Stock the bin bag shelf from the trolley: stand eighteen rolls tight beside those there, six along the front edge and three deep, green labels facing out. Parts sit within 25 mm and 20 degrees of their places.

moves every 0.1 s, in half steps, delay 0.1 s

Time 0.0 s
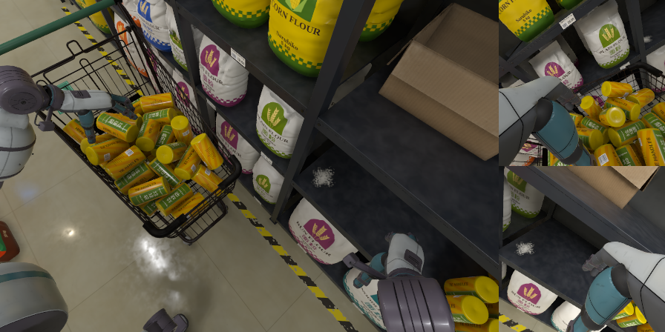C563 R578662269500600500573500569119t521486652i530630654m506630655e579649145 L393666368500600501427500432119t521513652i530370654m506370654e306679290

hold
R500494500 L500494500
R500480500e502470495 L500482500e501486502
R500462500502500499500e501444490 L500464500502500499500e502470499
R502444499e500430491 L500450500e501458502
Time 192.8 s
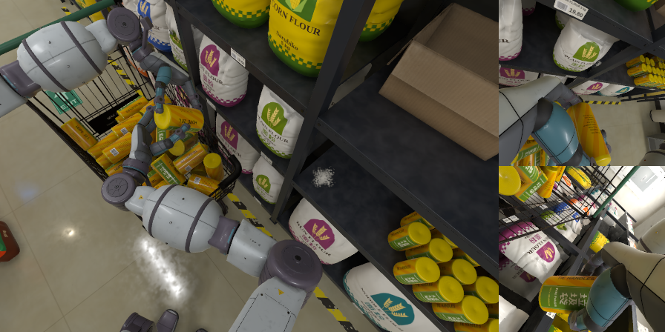C563 R446653365576490565435505576061t522517653i530599654m506599654e523650260 L449650372520543412438436455116t521511652i529372654m505377655e333619336

hold
hold
Lt499496501i500505501m500504500
Lt500499500i499500500m500500499
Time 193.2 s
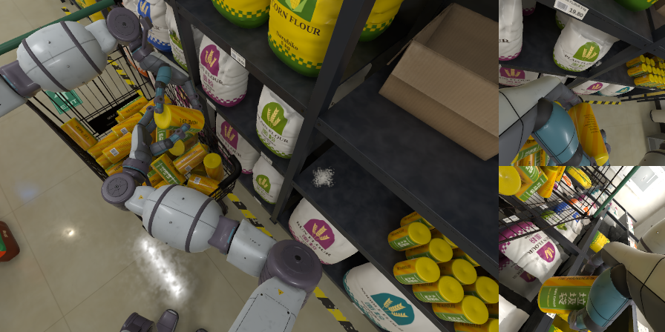C563 R446653365576490565436505576060t522518653i530598654m506599654e523650260 L449650372520543412438436455117t522512652i530372654m505376655e333619336

R497496499 Lt499500500i500499500
L500500500t500499500m500499500
Rt500523496i499484498m499489498 L501500502t500500501i501500500
Li501500500m500500501
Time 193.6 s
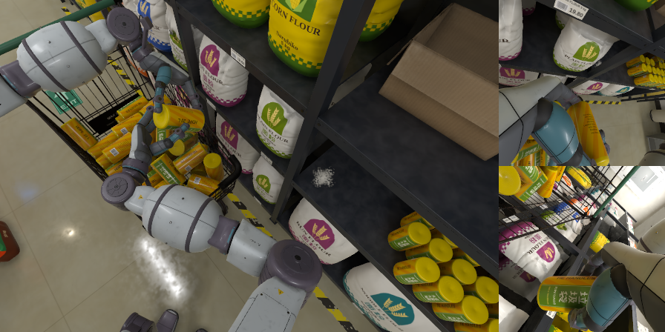C563 R446653365576490565435505576056t523520653i530597654m506597654e522650260 L449650372520543412438436455119t522516651i529369653m505373654e333619336

Lt500499500i500494497m500497500
R500500500 L500498500500502500500t500499500i500490494m501493498
Rt501523496 Lt499501499i500490493m501489495
Lt498506496i500492491m501487493
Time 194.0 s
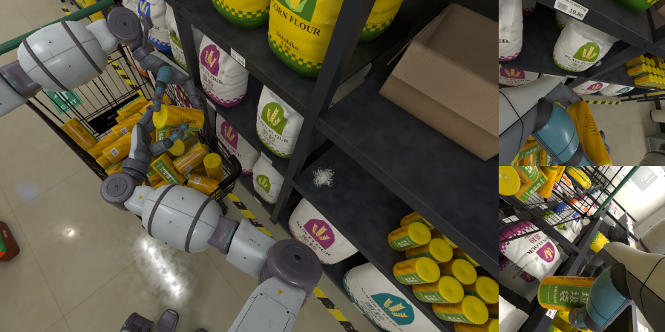C563 R446652365576490565435505576053t522521653i530595654m505594654e522650260 L449650372520543412438436455119t522521649i529364651m505369654e334619336

L499500503t500509493i500493491m500489492
Lt499509493i500489490m500491492
Lt501509493i500487491m500491492
Lt500506496i500492495m500494495
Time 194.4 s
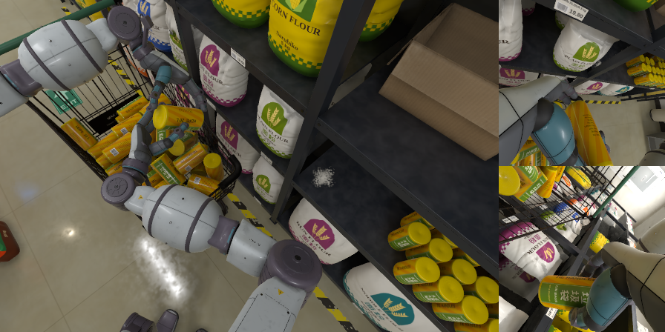C563 R446653365575490565435505576052t522522653i530595654m505594654e522650260 L449650373519543412438436455119t522529643i530354641m506355645e334618336

Li500497499
L500498500i500501502
Li500502502
L499498503i500503502
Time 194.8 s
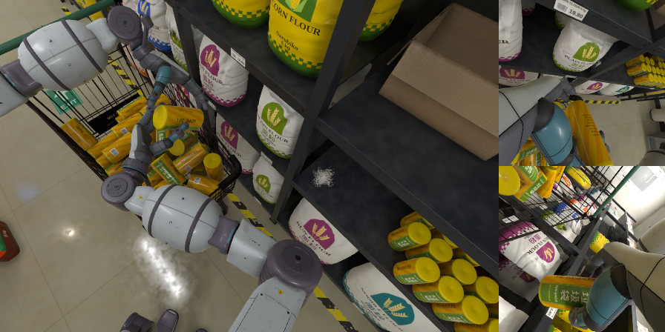C563 R446653365575490565435505576051t522522653i530595654m505594654e522650260 L449649373519543412438436455119t522535639i530346637m506349640e334618336

hold
R503500498 L499498505
R513512487499502503500 L495490522
R527526472498504508500 L489480539
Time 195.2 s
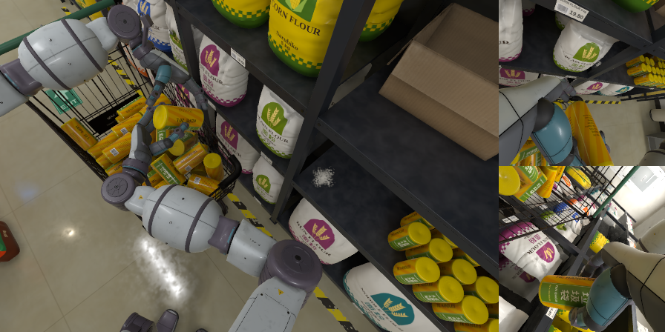C563 R447653365576490565435504576051t522522653i530595654m505594654e523650259 L449649374519543412438436456119t521536639i530349638m506349640e335618337

R545544452497508511500t500521496i500486498e529524455 L478478541505506497500
R562556439497510514500e538528440 L466484525513512494500
R569566428498512515500e544532426 L453508472524520493500
R575568422498512515500e546530418 L445534416529528490500
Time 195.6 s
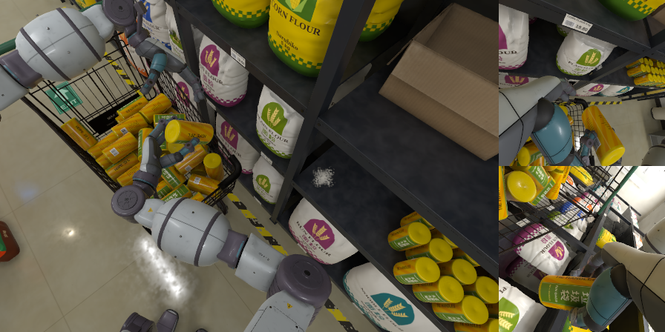C563 R458664354580499561439501580051t522522653i530595654m505594654e531656246 L443646381515548414433440455119t522536639i530349638m506349640e333616337

R581568421496514516500e548524413 L439550395532534488500
R590562425494516518500e548514410 L434552402533538485500
R595560429495516519500e550506409 L432556418535540484500
R598562429495516519500e550502409 L431562432535542484500
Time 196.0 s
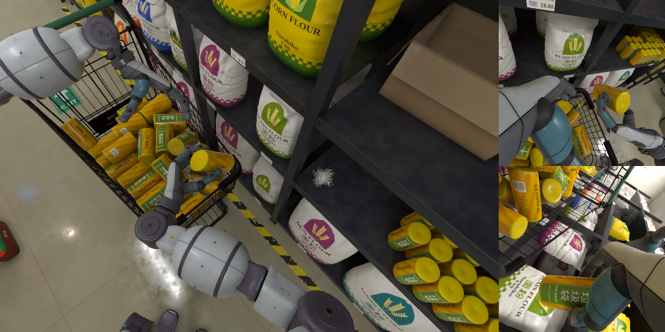C563 R476678338585512552448496585051t522522653i530595654m505594654e542659227 L429657361500568426418458462119t522536639i530349639m506349640e312619327

R598558429496516516500e550496409 L428564450533544485500
R601552432496516516500e548486410 L427560465532546483500
R602550434495516519500e548478410 L427562479530546484500
R605548434494516518500e547472411 L426562489530546484500
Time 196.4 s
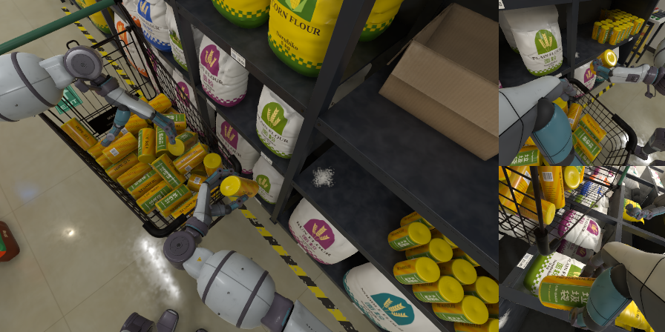C563 R498691322587525542458493591051t522522653i530595654m505594654e553657207 L414671352488585448404476483119t522536639i530349639m506349640e298620318

R608546435494516518500e545466412 L425564503528546485500
R610542438494516518500e543460413 L424564518528548485500
R614540441495516519500e541454417 L425566534527548486500
R616536441495516519500e539450421 L423564547525550487500
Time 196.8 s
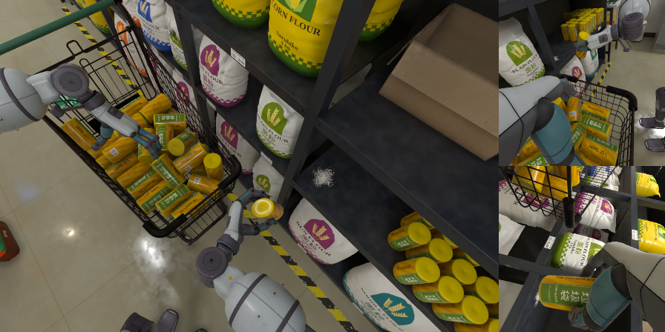C563 R518700310587537532468492595051t522522653i530595654m505594654e560651193 L400683353485594470401487509119t522536639i530349639m506349640e291619312

R617534443494516518500e534446425 L422564561525550487500
R619532445494516518500e531442432 L424562572525550487500
R622526447494518518500e529438436 L429556587522546489500
R622526447494518518500e524440439 L436554595519542493500
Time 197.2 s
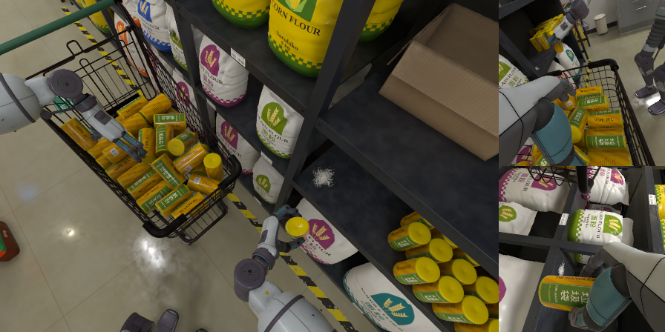C563 R543708298584550521481492598051t522522653i530595655m505594654e568639177 L383697367489599493410493542119t522536639i530349639m506349640e289621310

R624520451494516518500e521438443 L447544595516536495500
R628518453493516519500e518438449 L457538584514530496500
R630512456494516518500t499521496e515442456 L467530565512524497500
R632502463496516516500e513444464 L476518549509518499500
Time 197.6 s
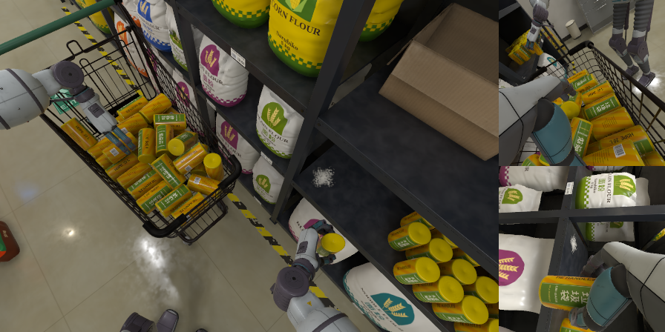C563 R569714287579561507494496600051t522522653i530595655m505594654e573626165 L371708386494600506424492564119t522536639i530349639m506349640e297626315

R630504468494516518500 L486510527505510501500
R628504479495514515500
R612510500498508508500
R591516520
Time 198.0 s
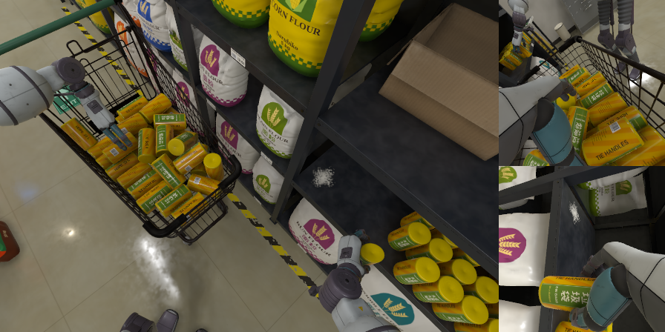C563 R597716280571570496506500600051t521522653i530594655m505594654e575617159 L368710393496599511430490570119t522536639i530349639m506349640e301627317

R565516526 L500500500
R547510523500500500500
R524504513
hold
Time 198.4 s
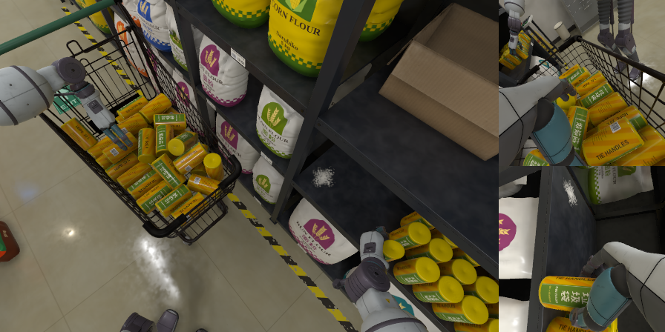C563 R613720284570572495507500600051t521522653i530594655m505594654e575619163 L368710393496599511430489570119t522536639i530349639m506349640e301627317

hold
hold
hold
hold
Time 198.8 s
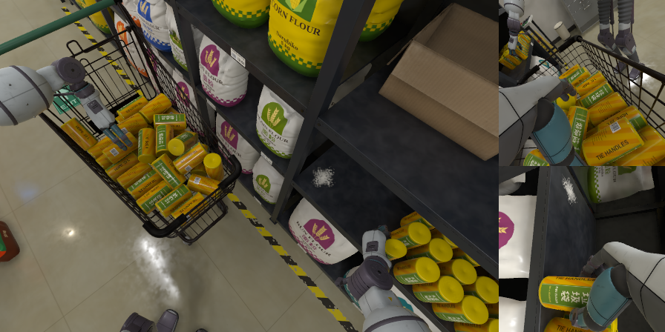C563 R614720285570571495507500600051t521522653i530594655m505594654e575619164 L368710393496599511430489570119t522536639i530349639m506349640e301627317

hold
R498498501t502521496
hold
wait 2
R515500498502498499500 L495510499t500497502i500503503m500503503
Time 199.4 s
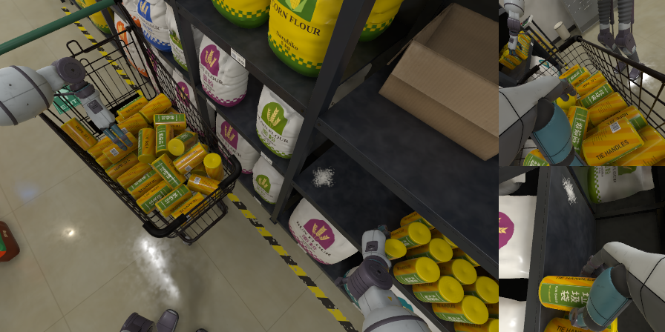C563 R614720285570571495507500600051t521522653i530594655m505594654e575619164 L368710393496599511430489570119t522536639i530349639m506349640e301627317

R530502496501496497500 L491520496t500493504i500507506m500507506
R540504492501496497500e503492501 L490524495t500490506i500510508m500510508
R539504495501496497500 L491522496t500491506i500511508m500511508
R533508496 L489524497t500494504i500511507m500511507
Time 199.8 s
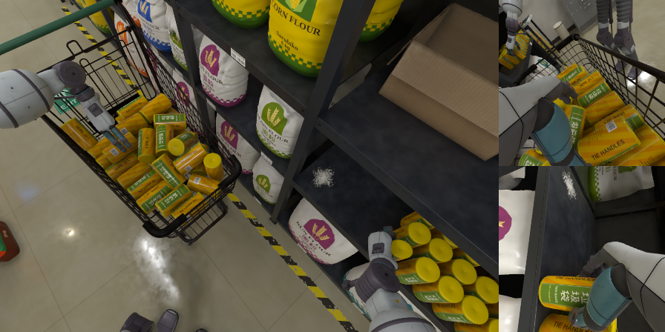C563 R622720284571570498504499600051t521522653i530594655m505594654e576618164 L366714392496599511430489570119t521526645i530358647m506358648e301628316

R521514499 L489524497498500501500t500497502i500511507m500511507
R510508501 L491522496t500497501i500511505m500511504
L491522496t500495503i500511504m500512502
R501504497 L492526495501500502500t500492504i500511502m500511500
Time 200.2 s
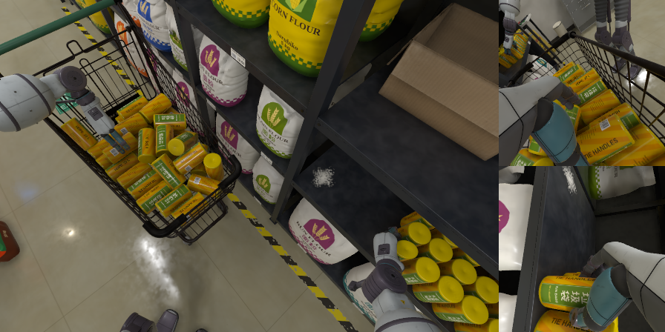C563 R624722284572570498504499600051t521522653i530594655m505594654e575619164 L364720391495599510430489570119t521521648i529372654m506373654e301630315

L495524499t500490505i500508501m500511500
L496524500t500489504i500505500m500505500
R500502500500500500500 L497526502t500489502i500505500m500504500
L498526501t500491501
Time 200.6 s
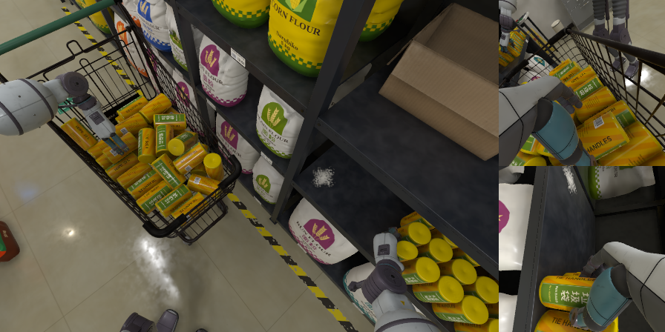C563 R624722284572570498504499600051t521522653i530594654m505593654e575619164 L363725391495599511430489570106t522509653i529381655m506382654e303633315

L499524503e510504505
L498522504t500495500
L499524503i500503500m500502500
L498526501t500499500i501500500m500501500
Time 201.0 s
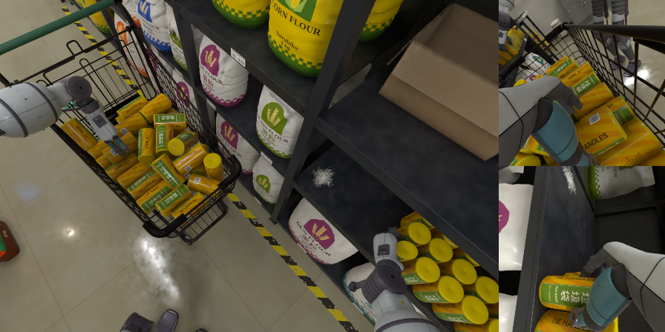C563 R624722284572570498504499600051t521522653i530594654m505594654e575619164 L362730392495599511430489570097t522501653i529384655m506384654e305634316

L499526503t500499500
L498524504i500499500
L499524503
L499524503
